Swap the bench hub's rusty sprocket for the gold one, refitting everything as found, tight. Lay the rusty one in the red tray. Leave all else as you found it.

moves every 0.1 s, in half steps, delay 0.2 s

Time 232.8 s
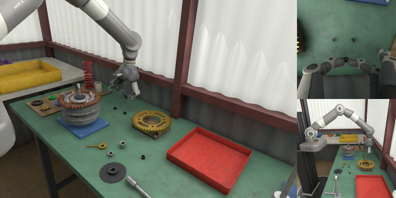C526 R476613480491599506425490565006t500483659i530595676m500512660r470595676e425488418

R500528500
R500512500
hold
hold
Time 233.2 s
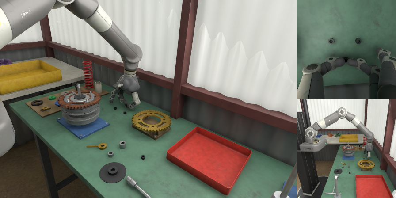C526 R476625480492599507425489565006t500483659i530595676m500512660r470595676e427494421

Rt500507496m500491495
Rt500502499m500498499
Rt500499500m500501500
Rt500497500m500503500
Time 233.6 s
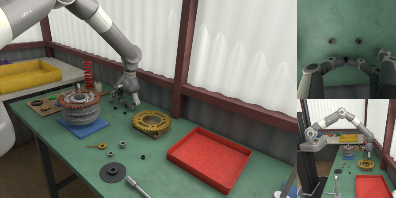C526 R476625480492599507425489565006t500483659i530595676m500512660r470595676e427494421

Rt500496500m500504500
Rt500496500i500511494m500506500r500511494
Ri500517491r500517491
Ri500517490r500519488
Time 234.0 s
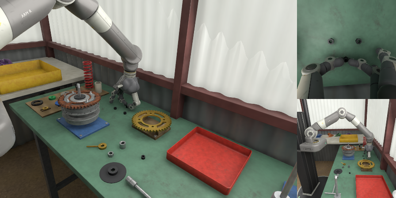C526 R476625480492599507425489565010t500481658i530595676m500515660r470595676e427494421

R500496500t500498500i500516489m500503500r500516489
R500476500t500496500i500514490m500504500r500513490
R498452499500502500500i500511492r500509493
R495430491498514499500i500506495r500506495
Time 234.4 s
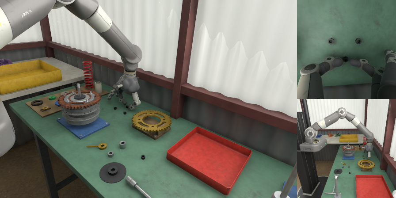C526 R476624480492599507425489565018t500478658i530616664m500520660r470616663e427494421

R486418481497526497500t500499500i500502498
R473418465497530497500i500502498
R460428449496532498500e438430466
R452440437494532498500
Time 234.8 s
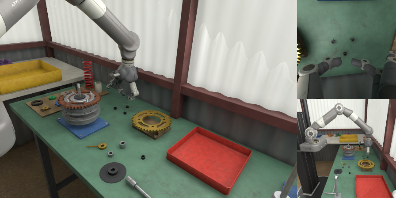C526 R474608478495600507434491575024t500475658i530622660m500523660r470624657e422484417

R446450430494530498500
R445454428494528500500
R446456426494530500500
R445456428494530500500
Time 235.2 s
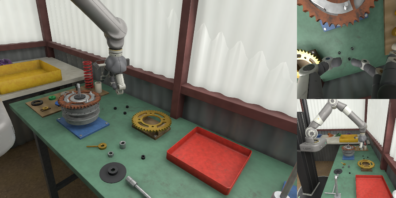C526 R463595463498600506454494588024t500475658i530623659m500523660r470624657e409468407

R445458430494528500500
R448468431494532500500e454462442
R453482435494532500500e461472454
R467510458494526500500
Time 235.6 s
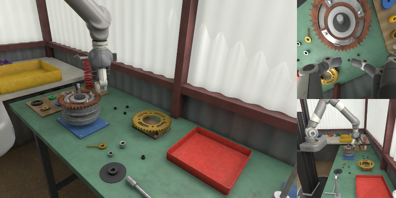C526 R451586448500600504475496597024t500475658i530623659m500523660r470624657e398456393

R488534482496516500500
R499540497496508500500
R500528500
R498514499
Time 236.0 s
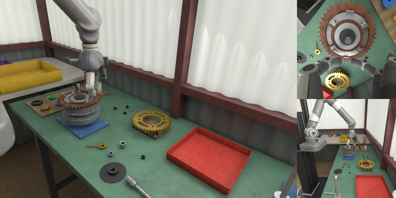C526 R446588440500600501491499600024t500475658i530623659m500523660r470624657e392453388

hold
hold
hold
Rt500505500i500502498m500495500
R502500501
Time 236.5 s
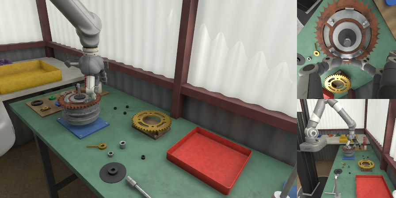C526 R445592440500600500492500600024t500475658i530623659m500523660r470624657e393455391

Rt500505500m500495500
Rt500504500m500495500
Rt500503500m500495500
Rt500503500m500495500
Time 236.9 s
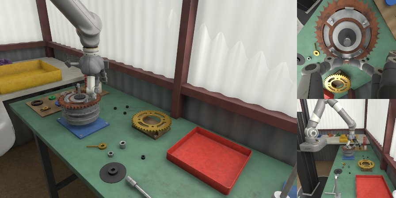C526 R446592440500600500492500600014t500480658i530622659m500518660r470624657e393455391

Rt500499499m500499499
Rt500502498i500501499m500496497r500499502
Rt500505496i500498502m500492495r500494505
Rt500507496i500494505m500489494r500493506
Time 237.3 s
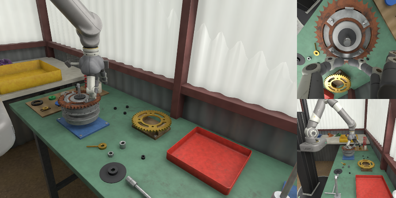C526 R446592440500600500492500600010t500481658i530622659m500515660r470624657e393455391

R500498500i500492507r500490508
R500492500t500508496i500491506m500488494r500493505
R500486500i500493505r500496503
R501476498i500493505r500498501
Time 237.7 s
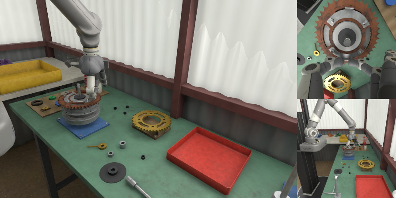C526 R446592440500600500492500600010t500481658i530614666m500514660r470612667e393455391

R501464503501504503500i500492505
R503452525502524501500i500496503
R503452551502548501500
R505476578503560499500i500499500r500504497
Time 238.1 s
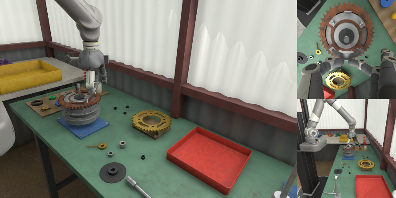C526 R446585441500600501496499600010t500481658i530605672m500514660r470604673e392453388

R509504594503562499500i500502499e475544576
R509524599503562499500
R508536596503560499500
R508552585503554497500
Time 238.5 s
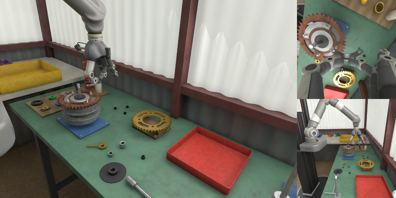C526 R447582459501600502541498591010t500481658i530603673m500514660r470602674e388458396

R508566577503548497500
R505578562505540498500
R504588549505532498500
R504596532503522499500e500568552
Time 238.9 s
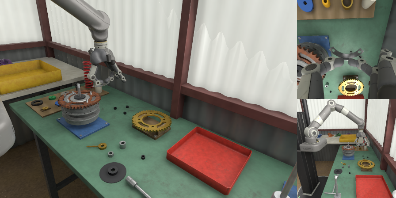C526 R449592475503600502571497571010t500481658i530606672m500514660r470602674e385473415

R503598519503512499500e505564545
R503584508503506499500
R502564501
R501544498
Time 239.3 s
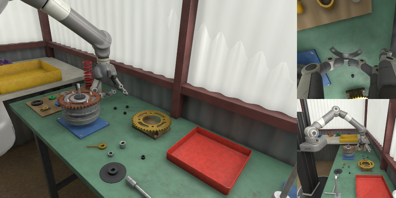C526 R449615484504600502583496556010t500481658i530606672m500514660r470602674e385489427

R501528498
R501512498
hold
R500500500
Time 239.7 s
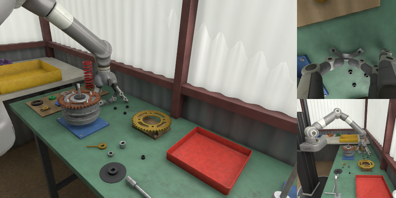C526 R450623484504600502583495556010t500481658i530606672m500514660r470602674e387494431

hold
Rt500506497m500491496r500505497
Rt500502499i500501500m500497499r500502499
Rt500499500m500501500r500501500
